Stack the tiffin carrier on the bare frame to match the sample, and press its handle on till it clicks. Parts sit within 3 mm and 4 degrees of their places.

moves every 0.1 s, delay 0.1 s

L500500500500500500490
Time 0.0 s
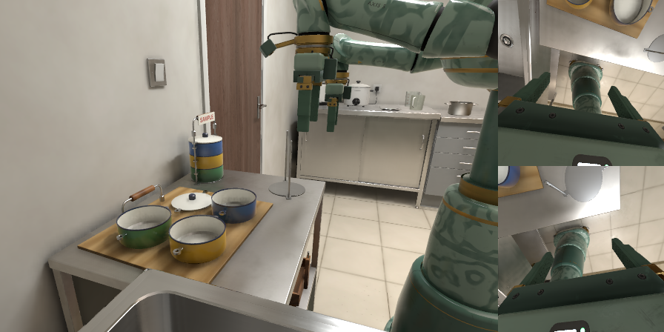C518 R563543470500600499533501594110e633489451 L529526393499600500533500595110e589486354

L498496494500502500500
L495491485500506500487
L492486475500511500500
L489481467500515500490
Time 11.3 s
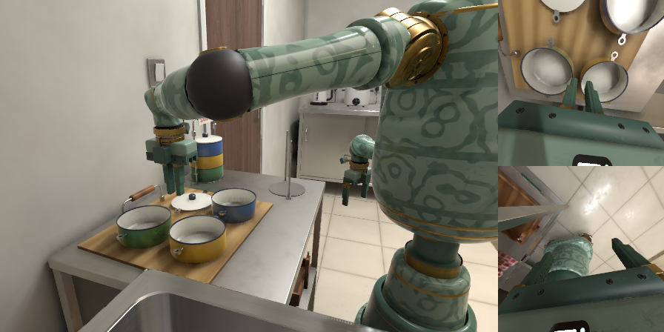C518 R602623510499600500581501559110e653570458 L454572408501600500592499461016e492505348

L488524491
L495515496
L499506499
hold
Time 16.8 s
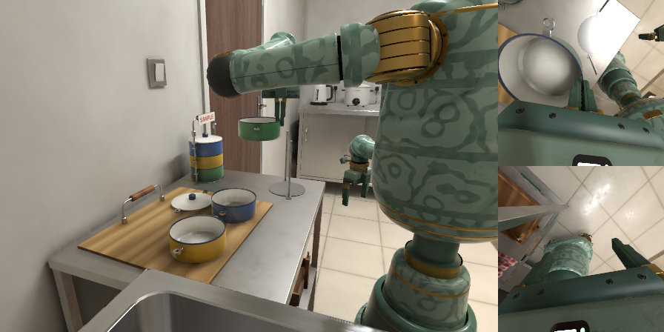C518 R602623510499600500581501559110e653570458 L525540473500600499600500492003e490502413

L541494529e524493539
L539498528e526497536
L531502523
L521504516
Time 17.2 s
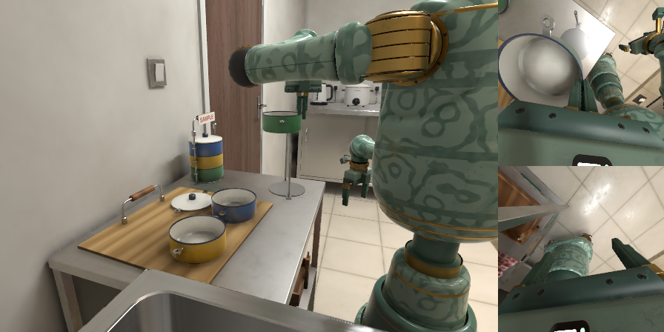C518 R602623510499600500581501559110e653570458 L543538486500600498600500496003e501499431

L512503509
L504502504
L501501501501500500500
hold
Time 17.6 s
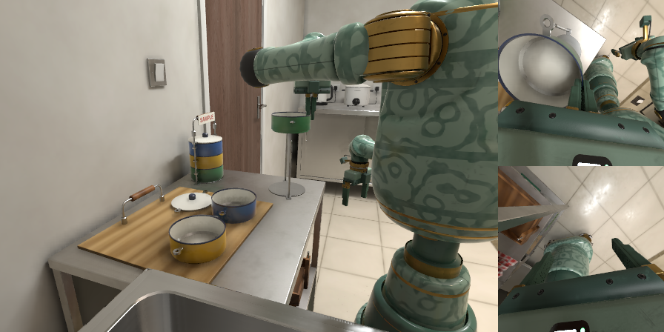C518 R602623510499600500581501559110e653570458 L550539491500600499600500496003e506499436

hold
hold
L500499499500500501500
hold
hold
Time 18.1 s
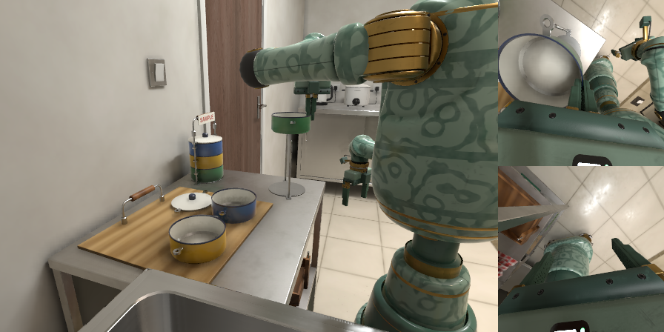C518 R602623510499600500581501559110e653570458 L550540491500600500600500496003e505500436

L499510500501499501500
L497521501501498501500
L498523501
L499520500500500501500e502519498
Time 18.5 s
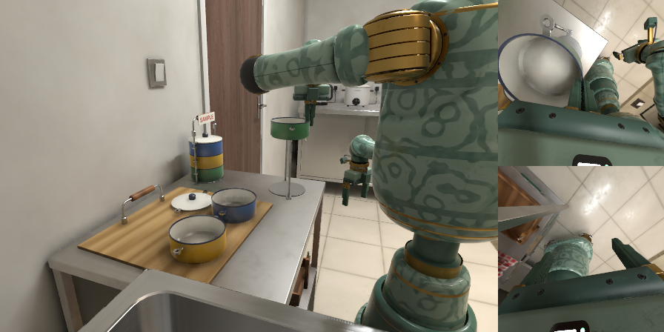C518 R602623510499600500581501559110e653570458 L549546492500600500600500497003e505503436

L500516499
L501511499
L500508500
L500507500
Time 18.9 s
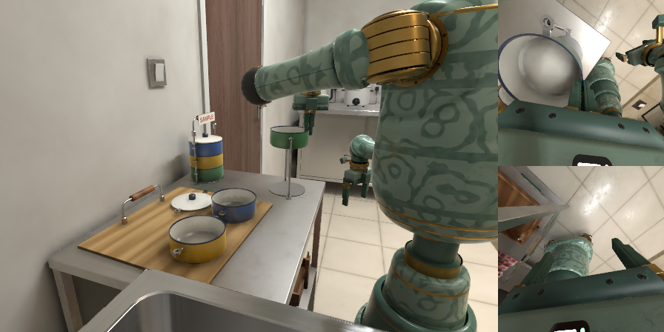C518 R602623510499600500581501559110e653570458 L549552492499600500600501497003e506510435

L500508499
L501510499
L501516499
L500523499
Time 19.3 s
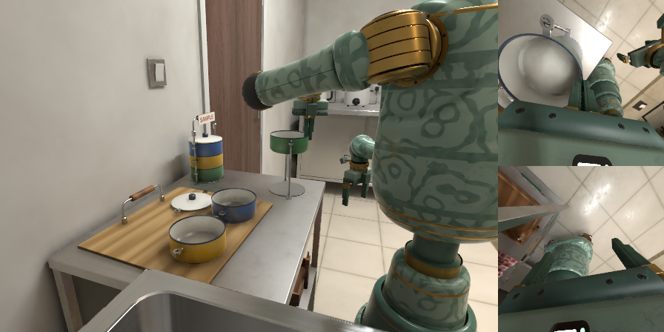C518 R602623510499600500581501559110e653570458 L549557492499600500600501497003e507513434

L500530499
L500536500e509529492
L500539500
L501538499
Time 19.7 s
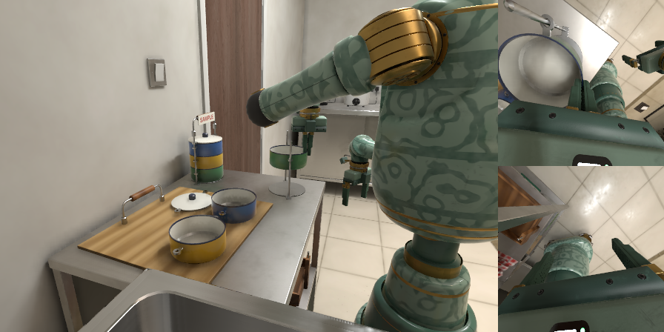C518 R602623510499600500581501559110e653570458 L549570492499600500600501497003e510523432

L500537499
L500533499
L500524499
L500516499
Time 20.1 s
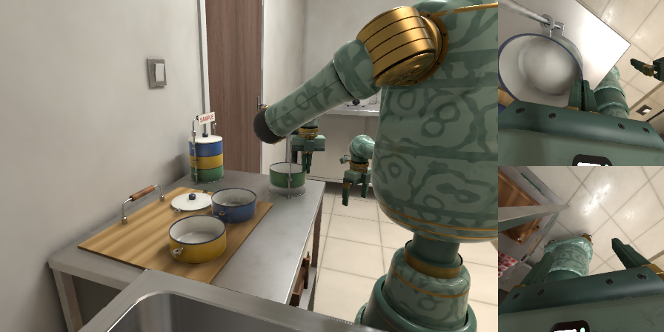C518 R602623510499600500581501559110e653570458 L549586492499600500600501497003e514533429

L500511500
L501508500
hold
L500500499
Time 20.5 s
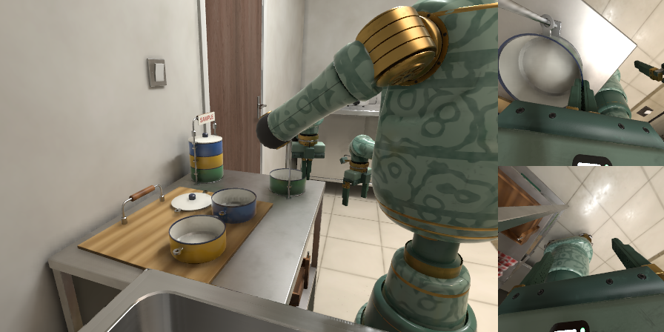C518 R602623510499600500581501559110e653570458 L549593492499600500600501497003e516536428

hold
hold
L500500499500500500519
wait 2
L500500500
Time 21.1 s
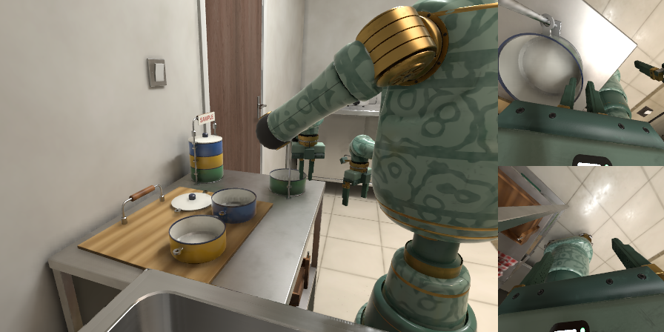C518 R602623510499600500581501559110e653570458 L549593492499600501600501497022e516536427

hold
hold
L500488500
L501477498
L504475488
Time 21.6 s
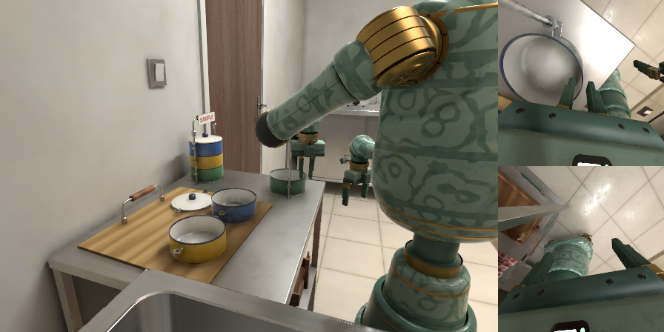C518 R602623510499600500581501559110e653570458 L549589492499600501600501497022e515535428

L507476476
L508475464500501500500e481491486
L509474456499503500500e478489483
L507475452499504500500e477485483
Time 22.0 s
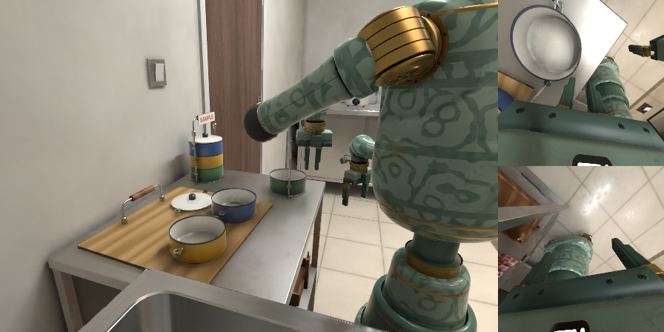C518 R602623510499600500581501559110e653570458 L552578480499600502600501496022e508531424

L503476451499504500500e477483481
L493478452498505500500e476483474
L482482453498505499500
L471490457499505499500
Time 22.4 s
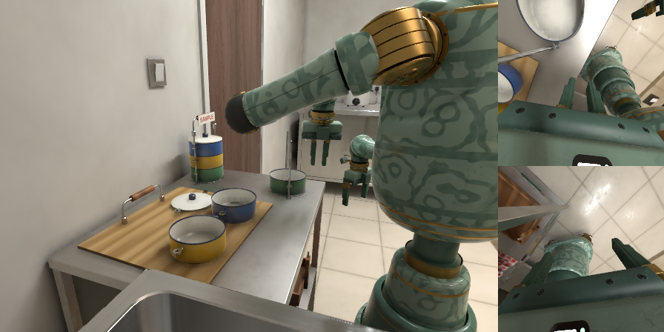C518 R602623510499600500581501559110e653570458 L551568459499600502599501489022e498524415

L462497463499506500505
L458502465498506500500e485496440
L458505465499506500503
L458507464499506500500
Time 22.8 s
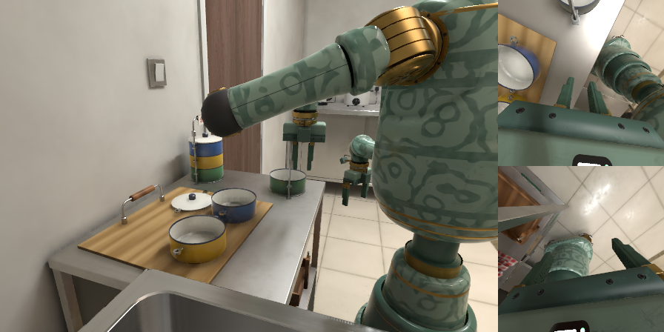C518 R602623510499600500581501559110e653570458 L537567444500600501598501481027e489520390

L459507463499506500503
L461507462500506500500
L461508461500506500500
L462508461500505501500
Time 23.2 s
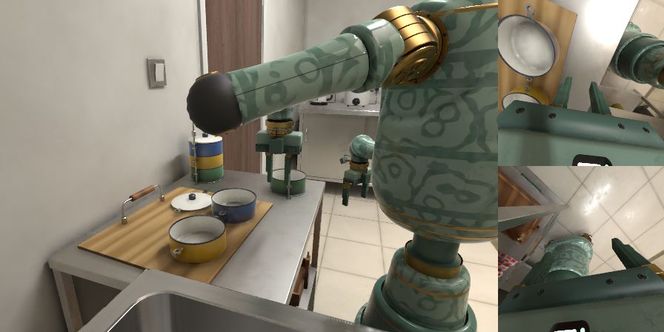C518 R602623510499600500581501559110e653570458 L516570425500600501596500471034e488513361

L463508462500505501500
L463508461500505500500
L463508461500504500500
L464510461500503500500
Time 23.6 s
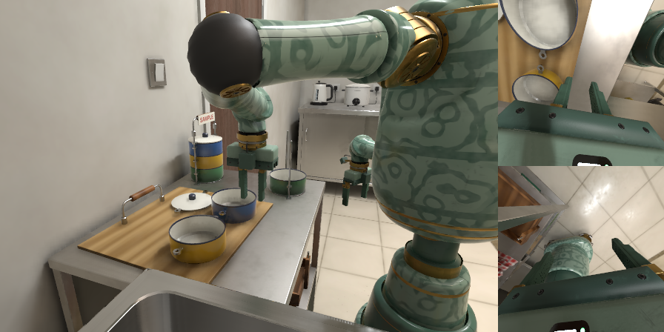C518 R602623510499600500581501559110e653570458 L500574408500600501593500464034e494497342

L466511462500503500500
L473509470
L482508479
L491506489
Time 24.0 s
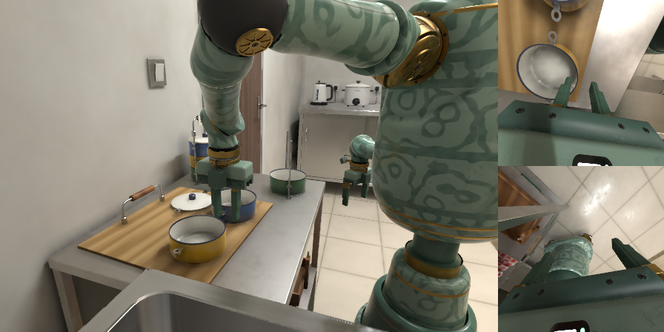C518 R602623510499600500581501559110e653570458 L487579393501600501592500461034e499485334

L497503496
hold
hold
hold
L500500500
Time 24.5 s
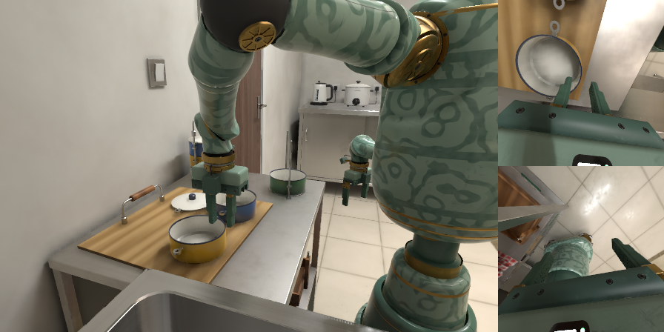C518 R602623510499600500581501559110e653570458 L485580391500600501592500461034e500484334

L500501500
L500509500499500501500
L500517500499501501500
L500519500
L500518500
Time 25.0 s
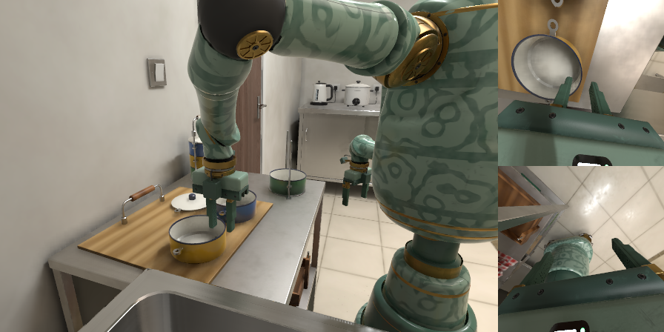C518 R602623510499600500581501559110e653570458 L485584391500600500592500461034e499487335

L500514500
L501511500
L501506500
hold
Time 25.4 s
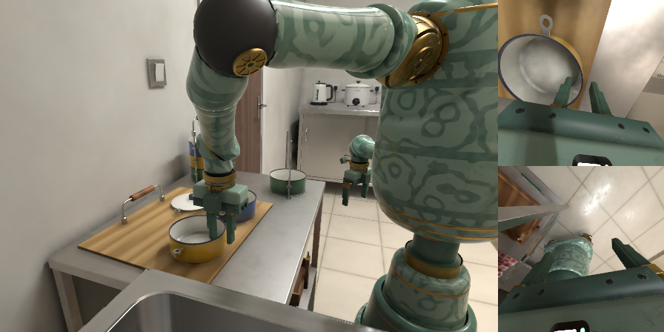C518 R602623510499600500581501559110e653570458 L485591391500600500592500460034e497491337

hold
L500499500500500500467
hold
hold
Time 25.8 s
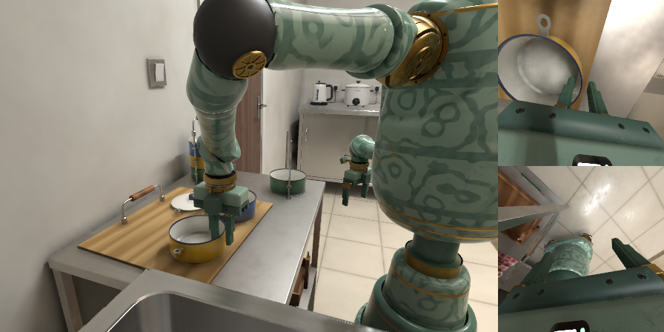C518 R602623510499600500581501559110e653570458 L485592391500600500592500460010e497491337

hold
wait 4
L500499501
hold
hold
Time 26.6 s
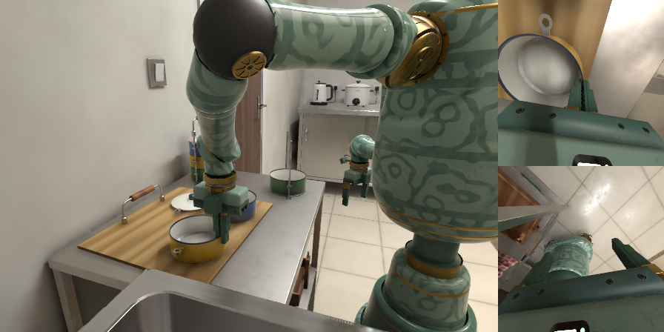C518 R602623510499600500581501559110e653570458 L485592392500600500592500460003e497491337

hold
L501487501
L502474504
L508465512
L514460521
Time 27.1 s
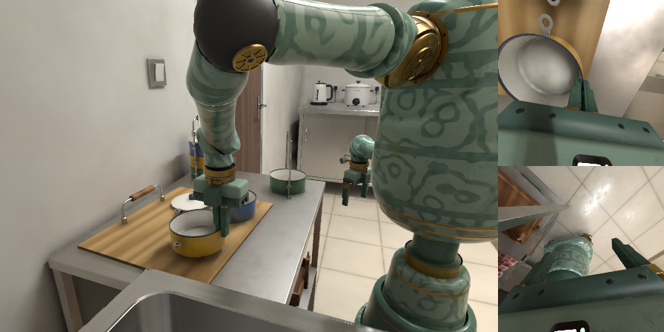C518 R601623510499600500581501559110e653570458 L485588392500600500592500460003e498488336

L518463529500499500500
L521468534500498500500
L524472538500497500500
L525475539501496500500
